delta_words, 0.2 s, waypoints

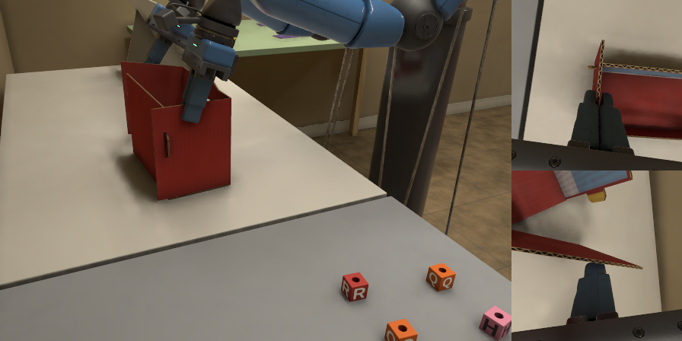R -225 255 979, -53 83 -18, -78 -56 -26, 0. L -102 262 715, -31 94 -14, -41 0 91, 6. Base. Camera 418, 1 46 89, 100 -2 0

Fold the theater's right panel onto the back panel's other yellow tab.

R left 5 near 45 ccw 6 tipleft 1 L left 1 down 1 away 1 cw 2 tipleft 1 close 6 B500500500
